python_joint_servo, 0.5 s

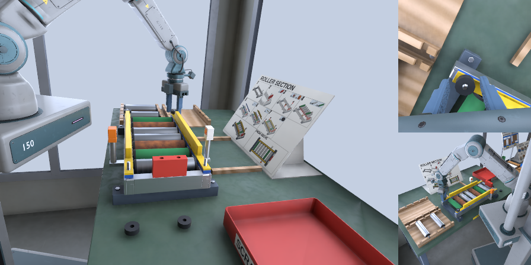R joints -61 46 -14 94 15 41 164, 410 428 92, 1 0 -100, 82 -57 0, 47. Torso joints 571. Base. Camera 601 -544 367, -7 94 -34, 99 11 9
arm.servo_j([-1.058, 0.802, -0.244, 1.647, 0.261, 0.719, 2.862])
arm.gripper.move(0.047)
torso.move(0.571)
base.move(0.000, 0.000, 0.000)

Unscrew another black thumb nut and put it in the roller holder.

arm.servo_j([-1.056, 0.799, -0.239, 1.648, 0.253, 0.720, 2.757])
arm.gripper.move(0.018)
